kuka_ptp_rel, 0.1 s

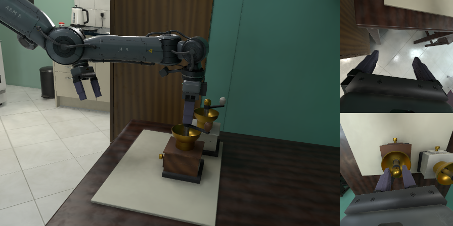R joints 49 -3 -7 48 29 -97 -12, 667 -215 949, -1 1 -100, 17 98 0, 33. L joints -15 35 -16 129 -61 -53 -106, 315 149 885, 34 -33 -88, -45 -88 15, 94. Torso joints 508. Camera 508 -1046 1281, 11 93 -36, 99 -9 8

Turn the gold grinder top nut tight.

R: PTP_REL {A1 0.05, A2 0.24, A3 1.15, A4 0.06, A5 -5.77, A6 -0.28, A7 -6.67}
L: PTP_REL {A1 0.12, A2 -0.06, A3 -0.04, A4 -0.06, A5 -0.05, A6 -0.02, A7 0.02}
